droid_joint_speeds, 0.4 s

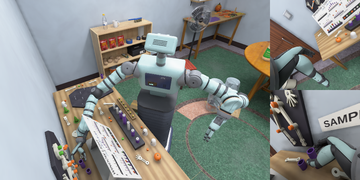R joints 46 52 -43 62 120 -5 23, 704 -321 55, 53 76 -39, 82 -57 0, 33, tips 13 17 104, 20 63 105, 6 62 105. L joints 16 76 21 124 117 -101 43, 420 350 251, 0 0 -100, -91 42 0, 81, tips 13 10 103, 18 -89 104, 3 -90 105. Torso joints 210. Base. Camera 981 124 957, -72 -25 -65, -31 95 -2

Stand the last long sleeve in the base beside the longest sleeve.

[0.00, -0.02, 0.02, -0.02, 0.00, -0.01, -0.01, 0.57, 0.000, 0.000, 0.000, 0.000, 0.000, 0.000, 0.000, 0.000, 0.000, 0.00, 0.00, 0.00, 0.00, 0.00, 0.00, 0.00, 0.00, 0.000, 0.000, 0.000, 0.000, 0.000, 0.000, 0.000, 0.000, 0.000, 0.000, 0.000, 0.000, 0.000]
